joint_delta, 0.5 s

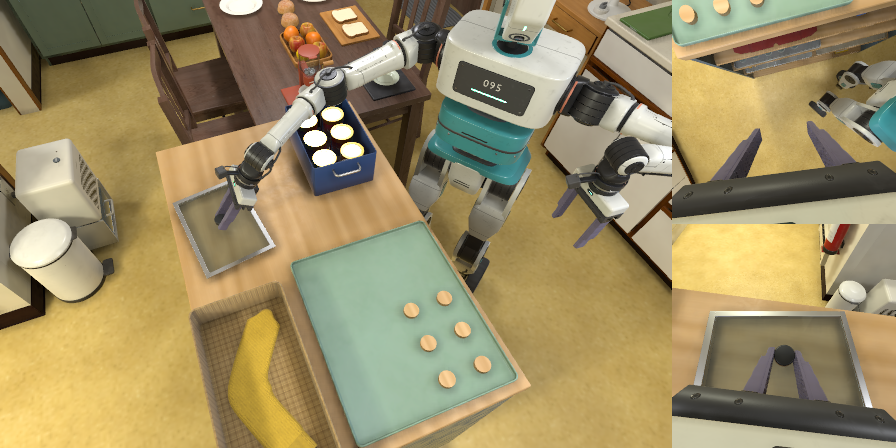R joints 79 33 -82 33 -119 56 44, 729 -503 34, 45 -33 -83, -59 -81 0, 35. L joints 110 79 -90 128 -75 103 11, 323 330 178, -1 0 -100, -64 -77 1, 84. Torso joints 386. Base. Camera 1158 180 1068, -48 -32 -82, -55 83 0

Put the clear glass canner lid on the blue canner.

R570645598612701575008489 L500502500501500500499500
